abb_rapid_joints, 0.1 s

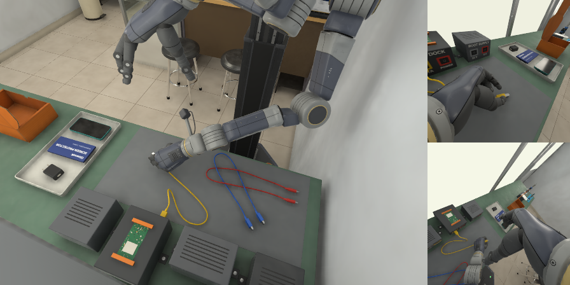R joints -63 90 55 84 -110 -98 41, 488 -125 440, 2 5 -100, 36 -93 -4, 96, tips 15 -12 123, 21 106 124, 4 106 125, -13 107 122, -28 104 102. L joints -11 28 -53 58 53 -23 22, 417 -238 40, -29 -65 -70, -90 44 -3, 9, tips 15 -30 124, 15 -64 126, 7 -44 74, -10 -41 66, -22 -39 60. Torso joints 653. Base. Camera 802 85 706, -59 -18 -78, -33 94 3
T_ROB_R: MoveAbsJ [-63.1,89.7,54.8,84.1,-110.2,-98.5,41.0], vmax, fine, tool0;
T_ROB_R: g_MoveTo 96.0;
T_ROB_R: Set_thumb [14.9,-12.0,123.1];
T_ROB_R: Set_index [21.1,105.6,124.2];
T_ROB_R: Set_middle [3.9,106.3,125.3];
T_ROB_R: Set_ring [-12.6,106.7,121.6];
T_ROB_R: Set_little [-28.1,104.4,102.2];
T_ROB_L: MoveAbsJ [-10.6,28.5,-53.2,57.9,53.2,-23.5,21.9], vmax, fine, tool0;
T_ROB_L: g_MoveTo 8.6;
T_ROB_L: Set_thumb [14.9,-30.2,124.4];
T_ROB_L: Set_index [15.5,-64.1,125.8];
T_ROB_L: Set_middle [6.6,-43.5,73.9];
T_ROB_L: Set_ring [-10.0,-40.5,65.9];
T_ROB_L: Set_little [-21.7,-39.4,59.6];
Set_torso [653.4];
Set_base [0.0,0.0,0.0];

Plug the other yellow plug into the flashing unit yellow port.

T_ROB_L: MoveAbsJ [-10.6,28.3,-53.3,57.4,53.9,-23.0,21.2], vmax, fine, tool0;
T_ROB_L: g_MoveTo 8.9;
T_ROB_L: Set_thumb [14.5,-30.6,124.7];
T_ROB_L: Set_index [15.3,-64.3,125.7];
T_ROB_L: Set_middle [6.6,-44.0,73.4];
T_ROB_L: Set_ring [-10.0,-40.7,65.6];
T_ROB_L: Set_little [-21.5,-39.4,59.7];
